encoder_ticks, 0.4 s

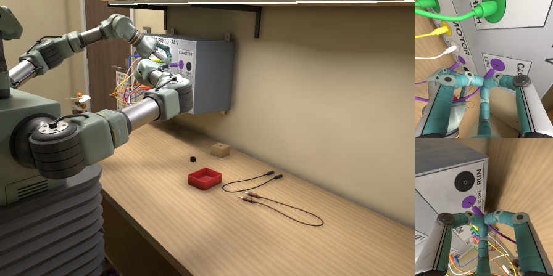R joints 101 5 -90 73 -148 74 89, 724 83 220, 79 22 -57, -57 59 -57, 1, tips 0 -7 130, 8 3 133, -9 4 133. L joints 112 27 -85 65 -104 69 20, 731 107 360, 68 -44 -59, 70 13 70, 1, tips 0 7 130, 8 -3 133, -10 -4 133. Torso joints 239. Base. Camera -333 -867 533, 77 56 -31, 60 -80 5
3194,2102,1025,2873,362,2885,3057,1,0,-7,130,8,3,133,-9,4,133,3325,2355,1082,2786,859,2830,2272,1,0,7,130,8,-3,133,-10,-4,133,239,0,0,2048

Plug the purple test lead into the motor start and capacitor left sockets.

3187,2091,1032,2829,375,2863,3032,0,0,-2,127,-6,-3,122,5,-3,121,3319,2330,1084,2739,868,2828,2245,0,0,1,126,-6,3,121,4,2,122,239,0,0,2048
